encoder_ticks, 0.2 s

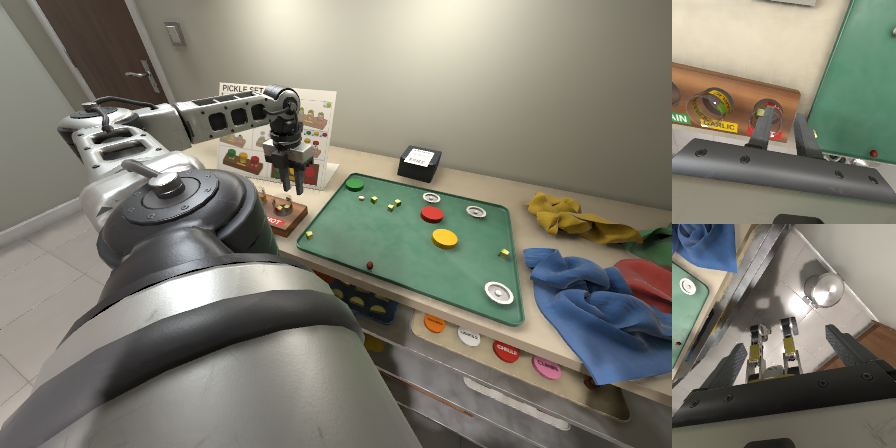R joints 133 40 -102 104 -55 98 -117, 372 -156 316, 0 0 -100, 0 -100 0, 110. L joints 94 113 -94 98 -92 90 22, 222 598 94, 0 0 -100, 61 -79 0, 30. Torso joints 378. Base. Head 63 42. Camera 78 74 439, 34 66 -66, 89 -46 0
3560,2508,887,3233,1424,3166,715,110,3121,3337,977,3162,1005,3076,2299,30,378,0,0,2048,2759,2522

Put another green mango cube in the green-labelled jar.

3560,2508,887,3233,1424,3166,715,110,3103,3232,979,3145,1016,3061,2370,34,378,0,0,2048,2758,2522
